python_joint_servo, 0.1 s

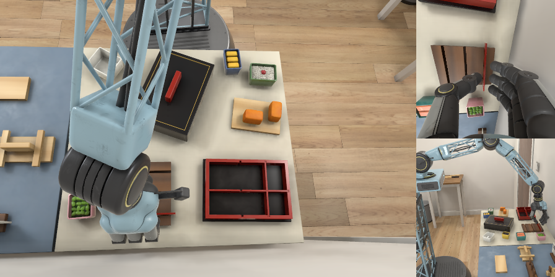R joints 1 72 -20 70 33 37 -26, 879 -171 68, 10 -1 -100, 99 -12 10, 14, tips 0 -20 176, 30 18 178, 0 18 178, -30 18 178. Torso joints 710. Camera 939 -83 703, -31 12 -94, 16 98 7
arm.servo_j([0.016, 1.265, -0.344, 1.227, 0.571, 0.642, -0.447])
arm.gripper.move(0.014)
arm.move_thumb(0.000, -0.020, 0.176)
arm.move_index(0.030, 0.018, 0.178)
arm.move_middle(0.000, 0.018, 0.178)
arm.move_ring(-0.030, 0.018, 0.178)
torso.move(0.710)

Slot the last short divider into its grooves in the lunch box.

arm.servo_j([0.019, 1.274, -0.345, 1.219, 0.571, 0.635, -0.447])
